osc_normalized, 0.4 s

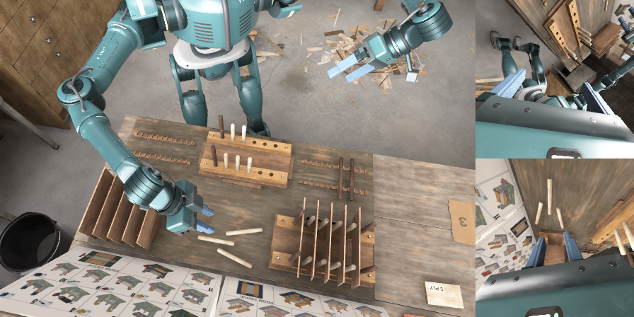R 643 -207 150, 29 48 -83, -95 24 -19, 36. L 425 227 282, -18 -66 -73, 20 -75 63, 110. Base. Camera 841 -198 874, -42 14 -90, 32 95 0

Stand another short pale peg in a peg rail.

[0.119, -0.067, -0.368, 0.377, 0.158, -0.320, 0.35, 0.000, 0.000, 0.000, 0.000, 0.000, 0.000, -1.00, 0.000, 0.000, 0.000]
